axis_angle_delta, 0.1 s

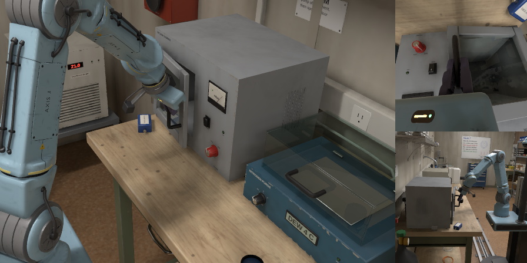R 501 217 1063, 44 8 -89, -18 98 0, 10. Camera -26 -685 1646, 48 70 -53, 84 -55 4

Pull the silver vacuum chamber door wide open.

position: -3.3 1.4 0.0; rotation: -0.06 0.02 -1.00 8.3; gripper: 0.0
